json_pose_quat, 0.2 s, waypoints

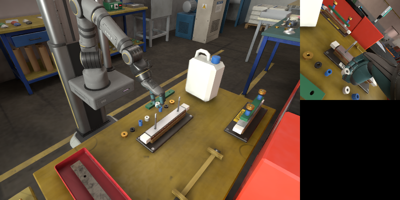R 509 17 66, 0 7 -100, 100 1 0, 11, tips 13 25 104, 20 51 105, 5 46 105. Base. Camera 876 -404 497, -56 58 -59, 72 70 0
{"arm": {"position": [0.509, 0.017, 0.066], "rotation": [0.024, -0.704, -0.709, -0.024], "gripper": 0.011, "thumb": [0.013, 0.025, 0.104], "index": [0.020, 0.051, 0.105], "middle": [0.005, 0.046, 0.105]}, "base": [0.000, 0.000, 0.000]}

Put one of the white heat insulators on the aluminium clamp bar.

{"arm": {"position": [0.542, 0.035, 0.119], "gripper": 0.000, "thumb": [0.014, 0.036, 0.101], "index": [0.019, 0.044, 0.103], "middle": [0.005, 0.042, 0.103]}}
